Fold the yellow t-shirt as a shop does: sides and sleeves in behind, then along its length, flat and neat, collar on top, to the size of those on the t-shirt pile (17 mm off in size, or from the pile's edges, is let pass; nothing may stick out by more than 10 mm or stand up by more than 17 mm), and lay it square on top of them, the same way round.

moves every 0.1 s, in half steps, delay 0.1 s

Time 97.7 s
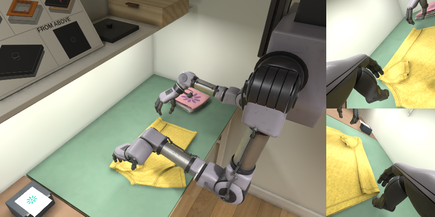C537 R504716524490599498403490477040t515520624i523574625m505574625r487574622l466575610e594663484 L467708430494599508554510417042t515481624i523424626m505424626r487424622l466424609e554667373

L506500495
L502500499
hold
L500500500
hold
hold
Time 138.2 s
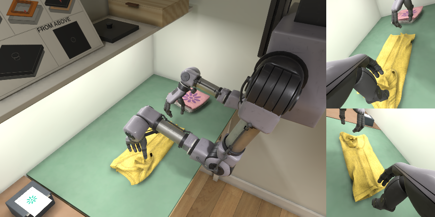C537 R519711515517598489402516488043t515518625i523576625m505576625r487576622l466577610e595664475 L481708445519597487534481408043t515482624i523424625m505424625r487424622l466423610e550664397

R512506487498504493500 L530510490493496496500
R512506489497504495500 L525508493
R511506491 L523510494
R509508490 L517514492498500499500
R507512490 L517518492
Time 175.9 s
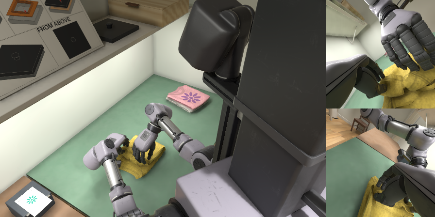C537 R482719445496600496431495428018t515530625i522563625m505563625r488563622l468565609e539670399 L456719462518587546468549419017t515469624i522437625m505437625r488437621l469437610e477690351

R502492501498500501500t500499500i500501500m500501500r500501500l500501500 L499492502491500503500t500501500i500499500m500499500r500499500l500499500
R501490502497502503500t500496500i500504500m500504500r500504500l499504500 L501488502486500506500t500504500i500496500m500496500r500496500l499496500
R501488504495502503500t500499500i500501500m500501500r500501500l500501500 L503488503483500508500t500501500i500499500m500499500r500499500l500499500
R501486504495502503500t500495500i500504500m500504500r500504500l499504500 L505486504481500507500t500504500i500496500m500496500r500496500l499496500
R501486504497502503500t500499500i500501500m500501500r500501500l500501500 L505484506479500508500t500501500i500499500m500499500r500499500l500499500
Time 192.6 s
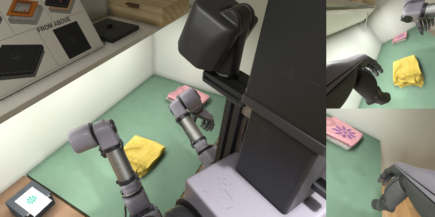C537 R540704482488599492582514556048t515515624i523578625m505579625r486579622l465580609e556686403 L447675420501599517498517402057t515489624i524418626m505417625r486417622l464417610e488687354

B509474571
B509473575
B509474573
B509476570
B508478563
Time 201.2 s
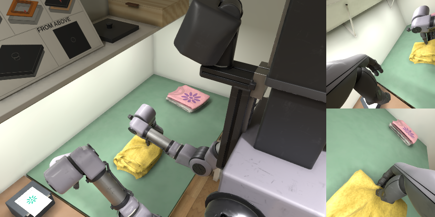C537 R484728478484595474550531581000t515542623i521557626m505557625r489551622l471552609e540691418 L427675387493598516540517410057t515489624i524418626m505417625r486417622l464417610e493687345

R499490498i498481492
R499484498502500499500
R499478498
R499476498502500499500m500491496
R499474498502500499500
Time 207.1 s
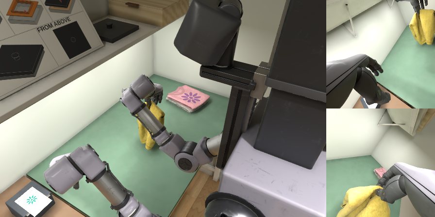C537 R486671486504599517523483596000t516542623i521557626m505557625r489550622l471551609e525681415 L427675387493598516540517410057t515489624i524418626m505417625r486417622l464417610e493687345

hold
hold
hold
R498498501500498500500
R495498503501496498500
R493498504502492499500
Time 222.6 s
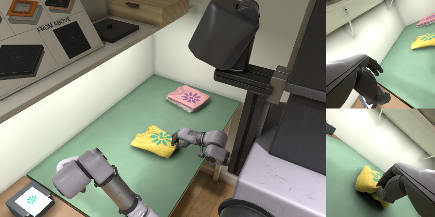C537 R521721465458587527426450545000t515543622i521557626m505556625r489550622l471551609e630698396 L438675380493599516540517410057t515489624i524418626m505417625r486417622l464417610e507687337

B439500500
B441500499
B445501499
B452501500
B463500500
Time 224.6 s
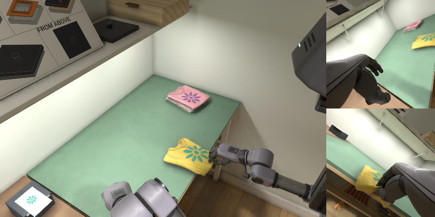C537 R557722443458587527426450546000t515542623i521557626m505556625r489553622l471554609e663698376 L472675360493598516539517410057t515489624i524418626m505417625r486417622l464417610e538687318

R505504497i500502499m500501500r500502500l499503500
R505502497t500494500i500504500m500504500r500504500l499506500
R505502497t500499500i500501500m500501500r500502500l499503500
Rt500497500i500504501m500504500r500505500l499505500
R503502497t500499500i500502500m500502500r500502500l500502500
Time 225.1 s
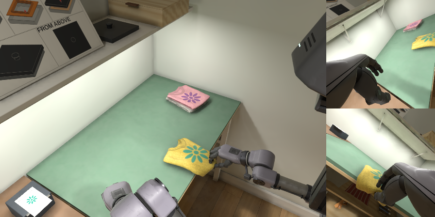C537 R558723443458587527426450546014t515532625i522561625m505561625r488561622l469562609e664697375 L472675360493598516539517410057t515489624i524418626m505417625r486417622l464417610e538687318

R503500497t500496500i500505500m500505500r500505500l499505500
R505500497t500499500i500501500m500501500r500501500l500501500
Rt500496500i500504500m500504500r500504500l499504500
R502498499t500499500i500501500m500501500r500501500l500501500
R505492497t500495500i500504500m500504500r500504500l499504500
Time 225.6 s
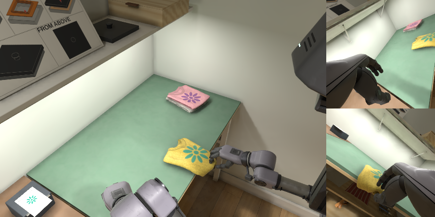C537 R559723442458587527427450546020t515529625i522565625m505565625r488565622l468566609e665697374 L472675360493598516539517410057t515489624i524418626m505417625r486417622l464417610e538687318

R507488496t500499500i500501500m500501500r500501500l500501500
R507482496t500496500i500504500m500504500r500504500l499504500
R506476495t500499500i500501500m500501500r500501500l500501500
R503472497t500496500i500504500m500504500r500504500l499504500
R501468498500498500500t500499500i500501500m500501500r500501500l500501500
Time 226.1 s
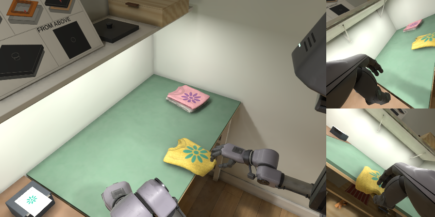C537 R561718441458587527427450546029t515525625i522569625m505569625r487569622l467570609e668695376 L472675360493598516539517410057t515489624i524418626m505417625r486417622l464417610e538687318

R497462497501492502500t500496500i500504500m500504500r500504500l499504500
R495458496503488505500t500499500i500501500m500501500r500501500l500501500
R495456494503486505500t500496500i500504500m500504500r500504500l499504500
R493462494503484505500t500499500i500501500m500501500r500501500l500501500
R495472496501488504500t500496500i500504500m500504500r500504500l499504500
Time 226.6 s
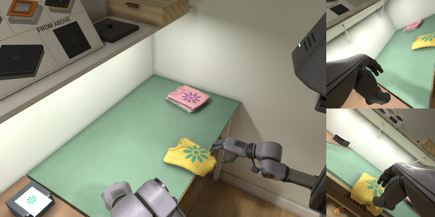C537 R560709440454585525425447539035t515522625i523572625m505572625r487573622l466573609e672692383 L472675360493598516539517410057t515489624i524418626m505417625r486417622l464417610e538687318

R496482499501494502500t500493500i501506500m500506500r499506500l499506500
Rt500490500i501509500m500509500r499509500l499507500
R499498498500498500500t500491500i501508500m500508500r499508499l498508500
R500500500l499504500
Rl499503500
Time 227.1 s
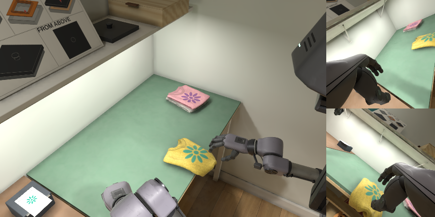C537 R559704439450584522423446534055t515512625i524582625m505582625r486582622l465582609e675689389 L472675360493598516539517410057t515489624i524418626m505417625r486417622l464417610e538687318

Rm500501500r500501500
B498496500
B493488500
B487478500
B482469500
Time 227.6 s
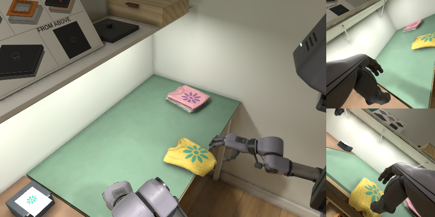C537 R560704440450584522423446534059t515510625i524584625m505584625r486585621l464585609e677688391 L474675361493598516539517410057t515489624i524418626m505417625r486417622l464417610e540687319

B478462500
B474456500
B471451500
B468446501
B466444501
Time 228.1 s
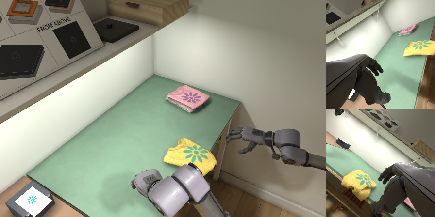C537 R585704454451584522423446534059t515509625i524584625m505584625r486585621l464585609e705688406 L499675375493598516539517410057t515489624i524418626m505417625r486417622l464417610e568687334

B465441500
B465441500
B466443500
B468446500
B470450500
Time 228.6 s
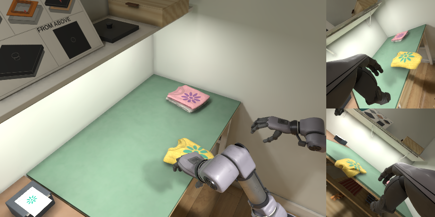C537 R615704470450584522423446534059t515509625i524584625m505584625r486585621l464585609e731688420 L528675390493598516539517410057t515489624i524418626m505417625r486417622l464417610e594687348

B473455500
B477462500
B482468500
B486476500
B491484501
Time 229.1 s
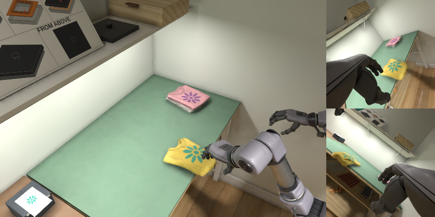C537 R639704482451584522423446534059t515509625i524584625m505584625r486585621l464585609e755688433 L552675403493599516540517410057t515489624i524418626m505417625r486417622l464417610e618687361

hold
hold
hold
hold
hold
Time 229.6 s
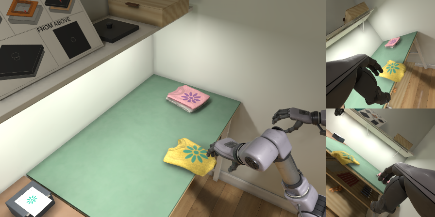C537 R642704484450584522423446534059t515509625i524584625m505584625r486585621l464585609e759688435 L555675405493598516540517410057t515489624i524418626m505417625r486417622l464417610e622687363

hold
hold
R496500499i500499500r500498500l500498500 L500502500502500501500
R492502500500498500500t500505500i500497500m500499500 L499506502
R484504499501498502500t500501500i500499500r500499500l500499500 L496512501506500502500
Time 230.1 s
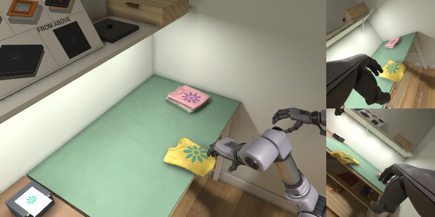C537 R641704484450584522423446533059t515510625i524583625m505584625r486584621l464584610e758689434 L556675405493598516540518410057t515489624i524418626m505417625r486417622l464417610e622688362

R475504499501496502500t500502500i500499500r500499500l500499500 L495516503509500505500
R466508494501494504500t500499500m500499500 L494524500511500505500
R460508494503494505500 L493530504513498506500
R452510492502492507500 L492536506515498506500
R450512492502492507500 L492536506517500507500
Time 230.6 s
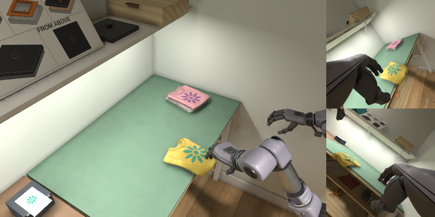C537 R634706483447582521423443530056t515511625i524582625m505583625r486583621l465582610e749696429 L554680406489596524539526412057t515489624i524418626m505417625r486417622l464417610e625692357

R450512492502492507500 L492538506517500507500
R450512492502490507500 L492538506519498508500
R451512490502490509500 L492538506519498508500
R451512490502492509500 L494538507517498507500
R452514488502492509500 L494538507516498509500
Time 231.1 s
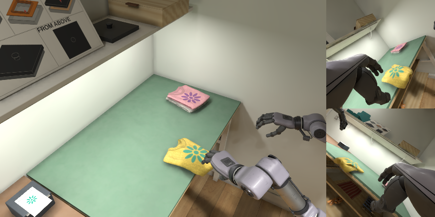C537 R620709481440578518426437522056t515511625i524582625m505583625r486583621l465582610e733702424 L552690408483590539538543418057t515489624i524418626m505417625r486417622l464417610e632698347

R450514487502492509500 L494540507518500510500
R452514486503492509500 L496540507519500508500
R453516484503490509500 L494538507517500507500
R455518484501490511500 L495538509516498509500
R455516484501492511500 L497540512516498509500
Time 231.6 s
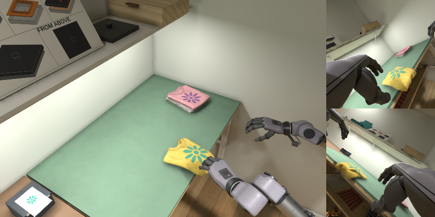C537 R605713476431571514430430514056t515511625i524582625m505583625r486583621l465582610e719705420 L549701411475581553534559427057t515489624i524418626m505417625r486417622l464417610e639702337

R457516483501492511500 L498540512517500507500
R455518482501490511500 L498538512519500508500
R455520482501490511500 L500538515519500508500
R456520481501492511500 L504538516517498507500
R454522478500492513500 L504538516516498509500
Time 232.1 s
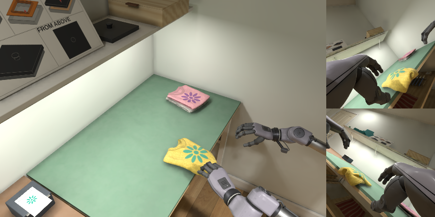C537 R594717472424564510436423508056t515511625i524582625m505583625r486583621l465582610e712705421 L549710415470570564530571436057t515489624i524418626m505417625r486417622l464417610e641704333

R456522479500490513500 L503538518516500509500
R456522479500490513500 L504540520517500507500
R456522479500490513500 L504538520517500507500
R461520478500492513500 L505536518517500507500
R465520479500492513500 L505534518515500506500
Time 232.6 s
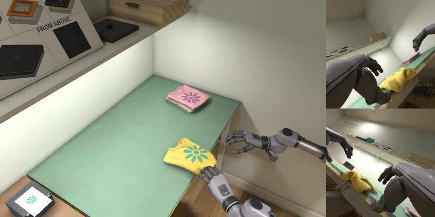C537 R581723466417555504445416503056t515511625i524582625m505583625r486583621l465582610e704705425 L550720420464558573525582448057t515489624i524418626m505417625r486417622l464417610e641704330

R472516483501494511500 L506526516513500506500
R479512487500494508500 L504518514509500505500
R486508492 L502514507505500504500
R491506495499498502500 L501508504503500503500
hold
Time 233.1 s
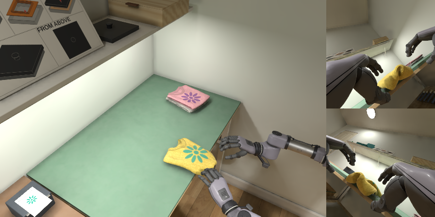C537 R574727461412547500453412500056t515511625i524582625m505583625r486583621l465582610e697703429 L551727424461548578521588457057t515489624i524418626m505417625r486417622l464417610e636703330

hold
hold
R499500498499500502500i500501500l500501500 L502500501502500501500
R497502495501500504500t500498500i500502500m500501500r500502500l500502500 L503502503504500501500t500501500i500498500m500498500r500498500l500498500
R495504490500498506500 L505506506508500502500
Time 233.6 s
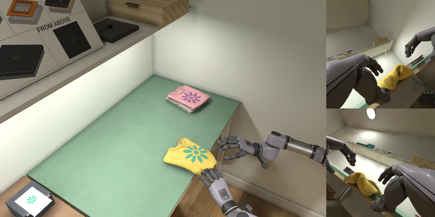C537 R573727461412547500453412500056t515511625i524582625m505583625r486583621l465582610e697703429 L551727424460547579521588458057t515489624i524418626m505417625r486417622l464417610e636703330

R491506487499498510500m500502500 L506506508509502505500t500502500
R489508482500500513500t500498500i500502500m500503500r500502500l500502500 L509508511511502505500t500503500i500498500m500498500r500498500l500498500
R489508480500500515500m500502500 L511508514513500506500t500502500l500499500
R488506478499500516500t500497500i500503500m500503500r500503500l500501500 L510506515515500506500t500503500i500497500m500497500r500497500l500498500
R487504480499500516500t500498500m500501500r500502500l500501500 L510504515515500506500i500498500m500498500r500498500
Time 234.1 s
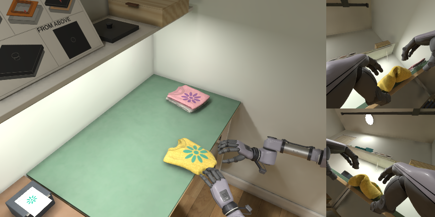C537 R571729457407538499462407500061t515509625i524585625m505585625r486585621l464586609e693702431 L553729427459538583517593466062t515491624i524415626m505415625r486415622l464414610e632702331

R485504479500500515500t500497500i500503500m500503500r500503500l500502500 L508504517515500506500t500503500i500497500m500497500r500497500l499498500
R483502480500498515500m500502500 L506504516513500506500
R480502484500498515500t500497500i500502500m500503500r500503500l499502499 L504502520513500506500t501503500i500498500m500498500r500498500l500498499
R479502485500500513500 L502502521511500505500i500498500r500498500
R483502489499500510500i500502500l500502499 L501500519509502505500m500498500l499497499
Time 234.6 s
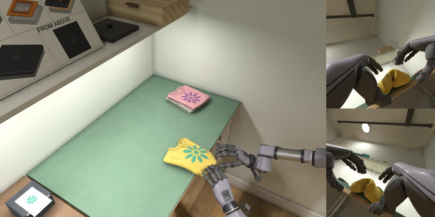C537 R567729452403524499476403500068t515505625i524588625m505589625r485589621l463588609e683699433 L555729432456524587511597478068t515495625i524412626m505411625r485411622l464413610e625699337

R486502490500500508500m500501500 L502500513507502504500t500501500
R490500493 L502502509m500499500
R493500496499500502500 L500502506502500501500
hold
hold
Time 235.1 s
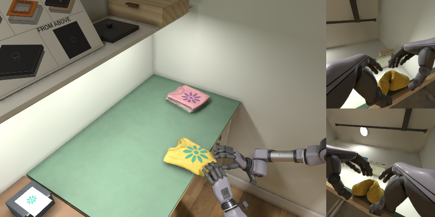C537 R563729449402518500482402500071t515504625i524590625m505590625r485590621l463590608e674695436 L555729435456518588508598484071t515496625i524410626m505410625r485410622l463411609e619695343

hold
L500500500
B501500500
B509500500
B521500500
B529500500
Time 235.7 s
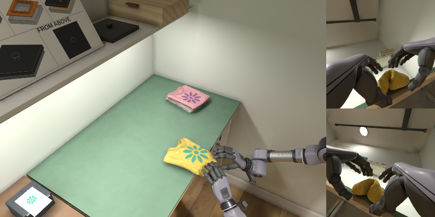C537 R562729450402518499482402500071t515504625i524590625m505590625r485590621l463590608e673695436 L554729436456518588508598484071t515496625i524410626m505410625r485410622l463411609e617694344

B526500500
hold
L510506495500500500500
hold
hold
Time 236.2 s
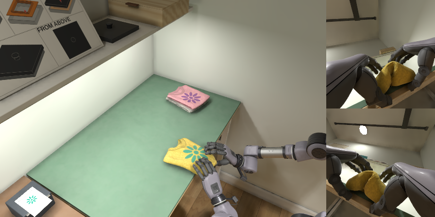C537 R554729454402518499482402500071t515504625i524590625m505590625r485590621l463590608e665695441 L546729441456518588508598484071t515496625i524410626m505410625r485410622l463411609e609694349

hold
hold
hold
hold
hold
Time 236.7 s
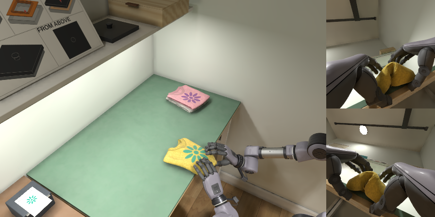C537 R554729455402518499482402500071t515504625i524590625m505590625r485590621l463590608e665695441 L546729441456517588508598484071t515496625i524410626m505410625r485410622l463411609e609694349

hold
hold
hold
R500498500i500499500m500499500r500499500 L500498500t500499500i500501500m500501500r500501500l500499500
R500496500t501503500i500498500 L500496500t500496500l500499500
R500496500t501500500i500499500r500498500l500498501 L500494500t500499500l500501500
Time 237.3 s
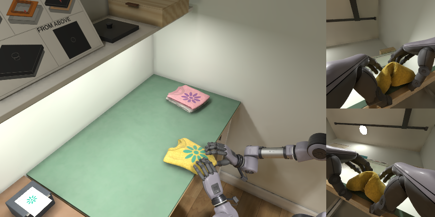C537 R554728455402518499482402500071t515504625i524590625m505590625r485590621l463590608e666695441 L546729441456517588508598484071t515496625i524411626m505410625r485410622l463410609e610695349

R499492502t500501500i500499500 L498492499t500498500m500501500r500501500
R499490504t500506500i500496500m500497500r500498500l501497501 L498490499t500494500i500503500m500503500r500502500l500502500
R501488504t500502500i500498500 L497488497t500499500i500502500r500502500
R503488503502500501500t500505500i500497500m500498500r500495500l501496500 L499488498t500496500i500502500r500505500l500501499
R503488503t500499500i500499500m500499500r500498500l500499500 L499488498t500501500r500501500l499497499
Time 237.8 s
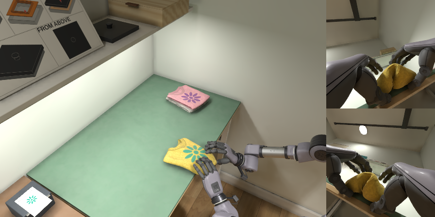C537 R554726455402518499482402500063t515508625i524586625m505587625r486588621l464587610e668696440 L546726441456517588508598484063t515491625i524413626m505413625r486412622l464416610e612696347

R503488505t500502500i500498500m500499500r500497500l501497500 L497486497t500499500r500503500l500499499
R502486507t500507500i500495500m500497500r500495500l501496500 L495486494t500493500i500503500m500502500r500504500l500501498
R505486506t500502500i500498500r500498500l500498500 L498488493t500498500i500502500m500503500r500502500l499497499
R505486506t500502500i500498500m500499500r500497500l500498500 L498488493t500499500i500501500m500501500r500503500l500500498
R504488507t500504500i500496500m500497500r500496500l501496500 L496486493t500494500i500504500m500503500r500504500l500502499
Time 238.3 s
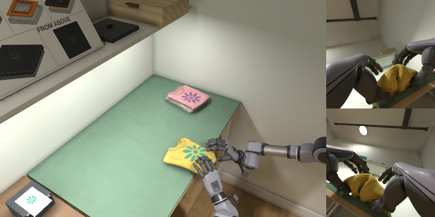C537 R555723456402517499483402499056t515513625i524582625m505585625r486582621l465582610e672698438 L545723439456517588508598484057t515487625i524415626m505415625r486417622l465418610e615698345

R504488507t500499500i500499500m500498500r500501500l500501500 L495486494t499500500i500503500r500501500l500501499
R504488507t500499500r500501500l500501500 L495488494t500497500i500501500m500501500r500502500l500502500
R505490506m500499500 L498490493t500503500i500501500m500502500r500499500l500499500
R505492506 L497492495r500499500
R503494503 L499494498
